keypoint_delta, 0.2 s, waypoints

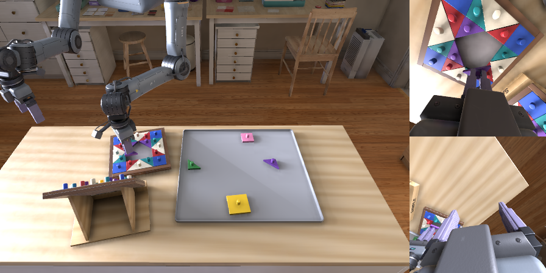R -622 578 734, 0 100 0, -81 0 59, 94. L -299 717 692, 0 100 0, 57 0 -82, 12. Camera 788, -1 69 72, 100 1 0

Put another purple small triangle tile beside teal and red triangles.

R500500500 L501524500493500510506499491
